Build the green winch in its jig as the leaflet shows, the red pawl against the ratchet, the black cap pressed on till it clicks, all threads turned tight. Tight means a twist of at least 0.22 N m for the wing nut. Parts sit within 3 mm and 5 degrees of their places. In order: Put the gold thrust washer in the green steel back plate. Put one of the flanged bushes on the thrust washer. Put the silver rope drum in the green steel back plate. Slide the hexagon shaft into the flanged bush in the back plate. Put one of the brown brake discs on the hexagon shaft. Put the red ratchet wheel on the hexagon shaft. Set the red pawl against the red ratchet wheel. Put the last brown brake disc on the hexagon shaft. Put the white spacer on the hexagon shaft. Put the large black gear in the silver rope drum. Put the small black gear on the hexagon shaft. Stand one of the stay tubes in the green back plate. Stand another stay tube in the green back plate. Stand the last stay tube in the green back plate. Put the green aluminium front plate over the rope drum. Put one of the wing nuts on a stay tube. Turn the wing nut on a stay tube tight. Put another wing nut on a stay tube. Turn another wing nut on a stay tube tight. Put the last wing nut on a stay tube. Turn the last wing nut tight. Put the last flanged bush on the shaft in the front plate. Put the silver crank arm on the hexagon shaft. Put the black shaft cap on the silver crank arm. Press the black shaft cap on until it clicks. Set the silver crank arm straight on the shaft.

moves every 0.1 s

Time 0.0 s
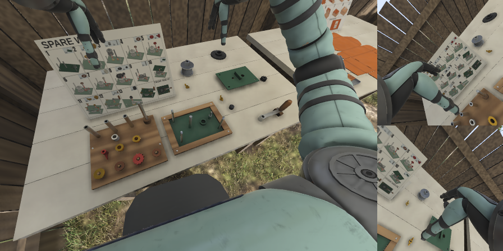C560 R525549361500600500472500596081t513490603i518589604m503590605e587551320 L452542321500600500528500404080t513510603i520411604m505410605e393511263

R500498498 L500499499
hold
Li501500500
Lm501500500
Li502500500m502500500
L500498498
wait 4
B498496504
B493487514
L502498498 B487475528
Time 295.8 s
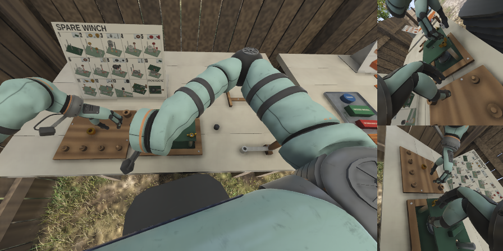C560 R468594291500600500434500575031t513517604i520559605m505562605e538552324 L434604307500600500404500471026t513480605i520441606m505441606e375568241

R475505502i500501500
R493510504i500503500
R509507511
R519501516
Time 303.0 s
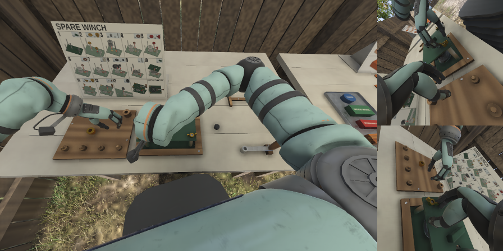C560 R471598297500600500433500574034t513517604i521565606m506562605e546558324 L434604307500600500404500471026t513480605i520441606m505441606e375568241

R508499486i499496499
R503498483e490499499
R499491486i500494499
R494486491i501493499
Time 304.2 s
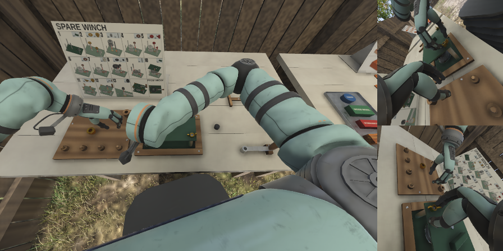C560 R467598297500600500433500574032t513517604i520561605m506562606e543559324 L434604307500600500404500471026t513480605i520441606m505441606e375568241

R516499497
R514499491
R508499486
R503498483i499495499
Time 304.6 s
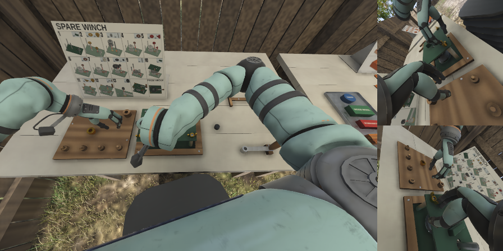C560 R472598294500600500433500575034t513517604i520566606m506562605e546558324 L434604307500600500404500471026t513480605i520441606m505441606e375568240

R499491487i500494499
R493486491i501493499
R478489496i501495500
R466496499
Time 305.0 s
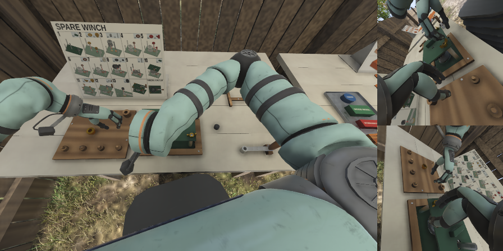C560 R468595291500600500434500575031t513517604i519559605m506562605e538553324 L434604307500600500404500471026t513480605i520441606m505441606e375568241

R476499500i501502500
R492498500
hold
hold
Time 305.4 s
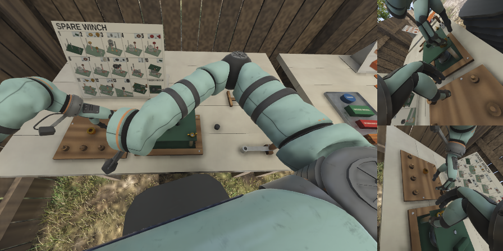C560 R462595291500600500433500575032t513517604i520561605m506562605e534554322 L434604307500600500404500471026t513480605i520441606m505441606e376568241

hold
hold
hold
hold
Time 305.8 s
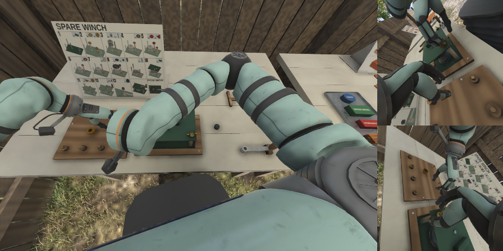C560 R462595291500600500433500575032t513517604i520561605m506562605e534554322 L434604307500600500404500471026t513480605i520441606m505441606e375568241

hold
R501505501e503512499
R502510503
R510507510
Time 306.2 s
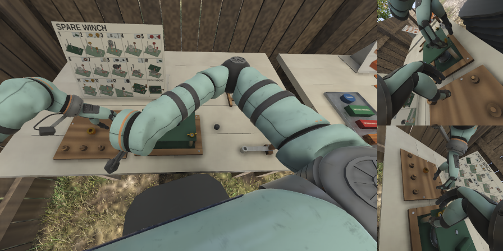C560 R462597292500600500433500575032t513517604i520561605m506562605e535558322 L434604308500600500404500471026t513480605i520441606m505441606e375568241

R518502516
R519499513
R517499506
R514498499
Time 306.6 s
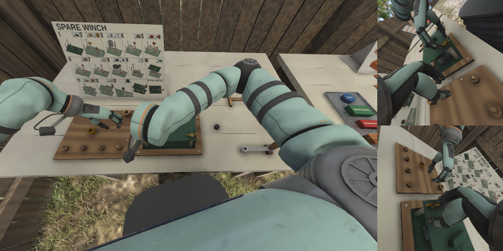C560 R468598297500600500433500574033t513517604i521562605m506562605e544559324 L434604307500600500404500471026t513480605i520441606m505441606e375568241

R512498494i499499500
R509499493
R506499493
R505498492i498493500
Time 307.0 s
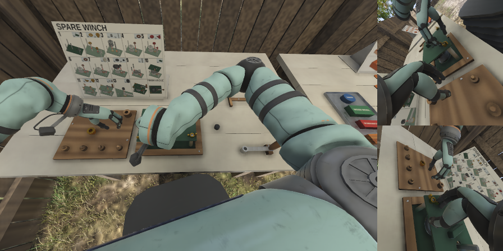C560 R472598295500600500433500575035t513517604i521568606m506562605e546558324 L434604307500600500404500471026t513480605i520441606m505441606e376568241

R503498491i499491500
R502499493i499489499
Ri499487499
Ri499485498
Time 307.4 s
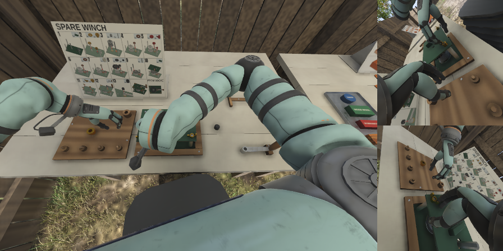C560 R472598294500600501434499575036t513517604i519570606m506562605e545557324 L434604307500600500404500471026t513480605i520441606m505441606e375568240

Ri500483498
R502499496i500482497
R501499501i500482497 L501494500
R500498505i499482497 L499488502501498500500
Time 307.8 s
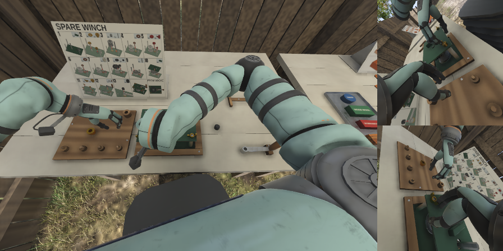C560 R472598295500600500434500575034t513517604i520564606m506562605e545557324 L434603307500600500404500471026t513480605i520441606m505441606e375567240

R500493503i499484497 L496476506501494500500
R501488500 L494465511500490500500
R501486498 L491459517500486500500
R502486498i500494498 L488456521500484501500
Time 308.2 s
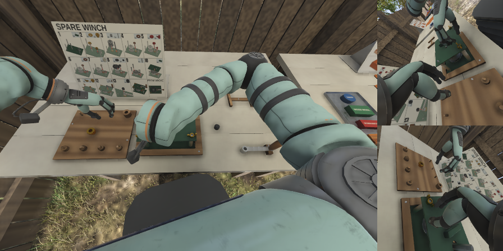C560 R471595296500600500433500575027t513517604i519550603m506562605e546555325 L431590313500600500410500457026t513480605i520441606m505441606e374559242

R504478501i501508502e503488502 L486455523500482500500
R508469504i501511502 L486455523500482500500
R518468508500499500500i500510502 L486455523500482500500
R529473512 L486455523501482500500
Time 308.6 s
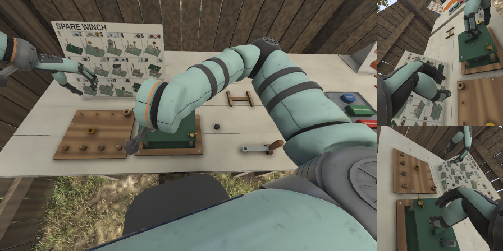C560 R476583298500600500433500574031t513517604i520559605m506562605e551546326 L424571323500600500424500434026t513480605i520441606m505441606e375548247

R539483516500499500500e549500500 L487456522501482501500
R544492519500498500500i500501500 L488456522501482501500
R540497517 L490462519500485501500
R532499514500499500500 L492469515500488500500
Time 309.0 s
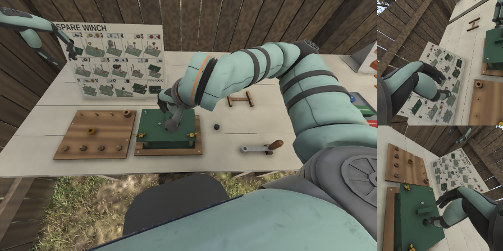C560 R492579306499600500431499573032t513517604i520561605m506562605e573547325 L418553333500600500444500417026t513480605i520441606m505441606e377537253

R527499512500498499500e528543489 L491473513501489500500
R525499510e498595482 L491477512501489501500
R525500510500500499500e472614471 L492481512500490501500
R524500513500500500500e474582468 L493483511500491500500
